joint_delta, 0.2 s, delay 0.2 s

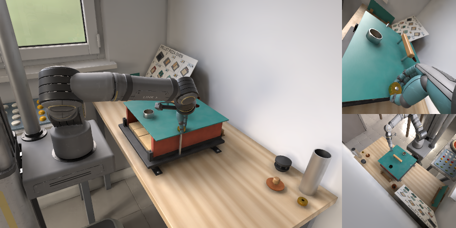R joints -76 -53 -92 107 -21 58 -64, 407 -159 158, -1 0 -100, 64 76 -1, 20, tips 8 22 104, 18 55 105, 4 54 105. Torso joints 515. Base. Camera 7 -748 601, 45 75 -48, 87 -50 4

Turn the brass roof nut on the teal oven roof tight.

R516513504518504474524485t517529488i499482493m500490496 B500500500
